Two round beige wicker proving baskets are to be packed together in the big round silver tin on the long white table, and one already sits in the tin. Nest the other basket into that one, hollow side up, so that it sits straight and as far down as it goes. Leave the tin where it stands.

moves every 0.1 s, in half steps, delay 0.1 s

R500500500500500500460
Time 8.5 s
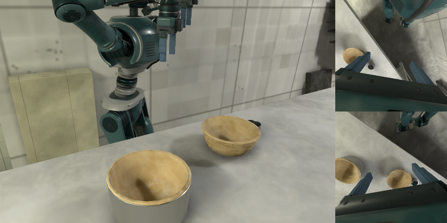C525 R504549467501600501526499596110e432508448 L523531538500600499526501596110e535491612

R505510495502504499460
R515524490504512499460
R526540482507520498460
R537554473509526496460
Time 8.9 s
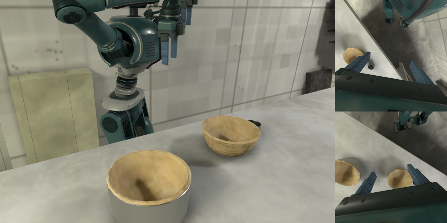C525 R507553466501600503533497595083e433509447 L523531538500600499526501596110e535491612

R540560467512530495464
R543560464512530493500
R546560463510530492500
R544562462510530492500
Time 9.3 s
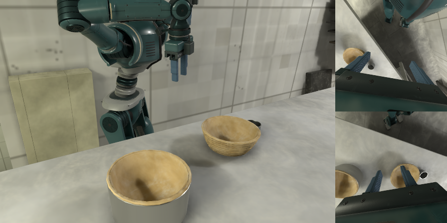C525 R516566458507599511553487584047e437515443 L523531538500600499526501596110e535491612

R543562464509530490500
R545562465509532490500e518518488
R544560467509530490500
R541558470507530489500
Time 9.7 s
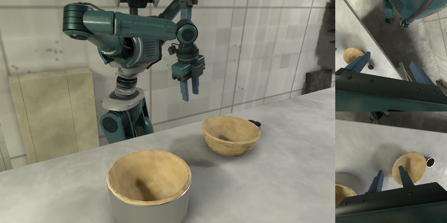C525 R526580450516597516570477568042e441520440 L523531538500600499526501596110e535491612

R540558476507532489500
R538558481508532488500
R535554487505528489500
R527544493505524491500
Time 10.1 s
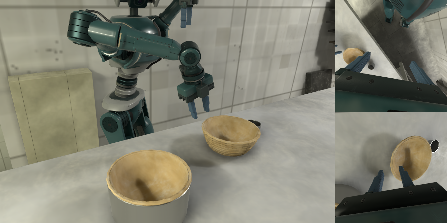C525 R534593445527595517582468548042e445524437 L523531538500600499526501596110e535491612

R519532497505518491500
R514524502502514492500
R508514502501508496500
R504506501
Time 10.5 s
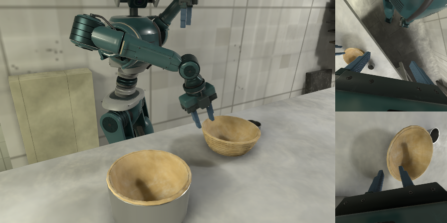C525 R538600445534593515585463536042e447526436 L523531538500600499526501596110e535491612

hold
hold
R500504500
R508526500498502499500
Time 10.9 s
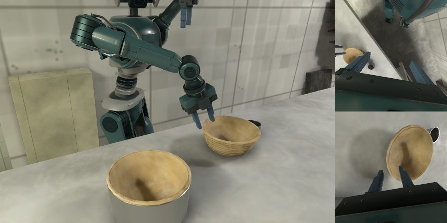C525 R538601444534593515585462536042e448527436 L523531538500600499526501596110e535491612

R515548500
R518554501500502500500
R517550505500502500489
R513538506
